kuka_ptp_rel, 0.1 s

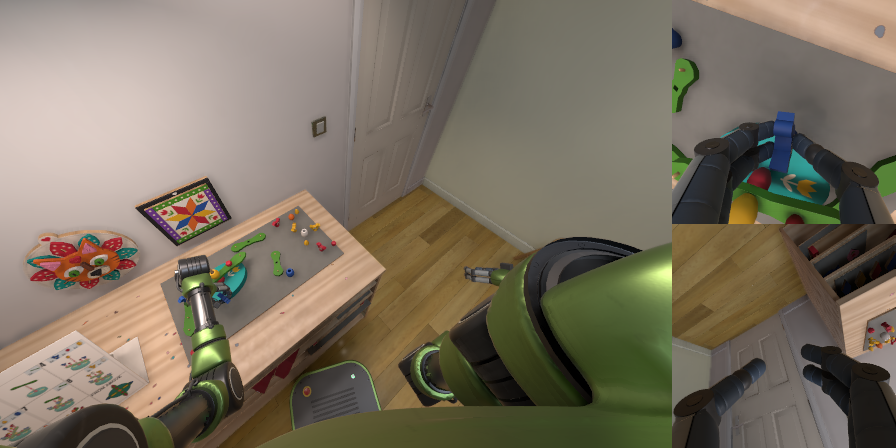R joints 75 -3 110 21 -68 -148, 317 -597 209, 62 16 -76, -1 98 20, 35, tips 0 -27 146, 12 25 147, -12 26 147. L joints 13 8 88 -23 -107 -68, 497 323 107, 16 -21 -97, -62 74 -26, 12, tips 0 16 146, 12 -14 147, -12 -13 147. Torso joints 816. Base. Camera 105 -20 963, 58 -16 -80, -26 -97 0

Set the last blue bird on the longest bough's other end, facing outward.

R: PTP_REL {A1 -0.05, A2 0.02, A3 -0.03, A4 -0.05, A5 0.02, A6 0.04}
R: GRIP(35.1)
L: PTP_REL {A1 -0.58, A2 0.09, A3 0.30, A4 3.23, A5 -0.20, A6 9.28}
L: GRIP(0.0)
